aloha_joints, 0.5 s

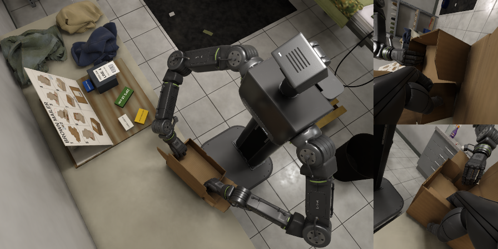R joints 35 45 -64 96 88 -64 -69, 384 -131 850, -5 -1 -100, -25 97 0, 3, tips 15 34 103, 18 49 105, 4 50 104, -10 51 102, -23 52 92. L joints 23 55 -67 120 39 -33 -40, 380 107 866, 50 -2 -87, 7 100 2, 0, tips 13 -38 103, 16 -48 106, 2 -44 104, -10 -40 101, -23 -42 91. Torso joints 827. Base. Camera 596 178 2189, -21 -28 -94, -85 53 3
[0.402, 0.953, -1.163, 2.089, 0.679, -0.579, -0.703, 0.00, 0.013, -0.038, 0.103, 0.016, -0.048, 0.106, 0.002, -0.044, 0.104, -0.010, -0.040, 0.101, -0.023, -0.042, 0.091, 0.611, 0.779, -1.109, 1.679, 1.537, -1.124, -1.205, 0.04, 0.015, 0.034, 0.103, 0.018, 0.049, 0.105, 0.004, 0.050, 0.104, -0.010, 0.051, 0.102, -0.023, 0.052, 0.092, 0.827, 0.000, 0.000, 0.000]

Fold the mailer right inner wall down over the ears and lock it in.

[0.405, 0.950, -1.166, 2.086, 0.684, -0.580, -0.707, 0.00, 0.014, -0.069, 0.082, 0.016, -0.024, 0.094, 0.004, -0.035, 0.100, -0.010, -0.038, 0.100, -0.023, -0.042, 0.091, 0.615, 0.766, -1.104, 1.651, 1.568, -1.143, -1.217, 0.00, 0.017, 0.062, 0.086, 0.017, 0.033, 0.096, 0.004, 0.043, 0.101, -0.010, 0.047, 0.100, -0.023, 0.049, 0.091, 0.827, 0.000, 0.000, 0.000]
